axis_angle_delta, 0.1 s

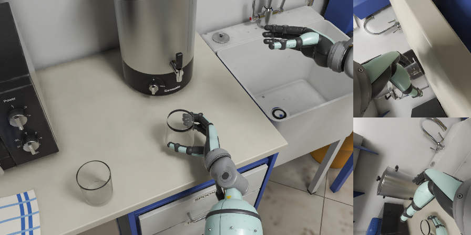R 487 -355 321, 97 23 -4, 20 -92 -34, 96, tips 15 -12 123, 21 106 124, 4 106 125, -13 107 122. L 652 -228 50, 97 -14 -19, 15 99 3, 69, tips 17 -3 125, 21 -87 126, 4 -86 125, -12 -85 122. Camera 459 348 822, 22 -61 -76, -94 -35 1

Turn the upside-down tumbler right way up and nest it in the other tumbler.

right position: -0.1 0.0 0.0; rotation: 0.29 -0.94 0.19 0.1
left position: 0.0 1.0 4.5; rotation: 0.67 -0.74 -0.11 13.5; gripper: 5.4; thumb: -0.1 -3.5 -0.4; index: -0.1 2.1 -0.2; middle: 0.0 1.0 -0.2; ring: 0.0 0.5 0.0
